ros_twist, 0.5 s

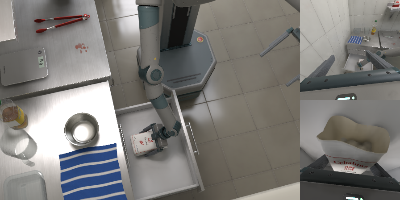R 633 -398 480, 0 -61 -79, 100 0 0, 126. L 661 75 1297, 30 -82 -48, -93 -36 4, 128. Camera 1046 -505 2319, -34 10 -93, 24 97 2

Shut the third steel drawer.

right_twist: {linear: {x: -0.001, y: 0.009, z: 0.024}, angular: {x: 0.00, y: 0.00, z: 0.00}}
right_gripper: {position: 0.128}
left_twist: {linear: {x: 0.000, y: 0.001, z: 0.000}, angular: {x: 0.00, y: 0.00, z: 0.00}}
left_gripper: {position: 0.128}
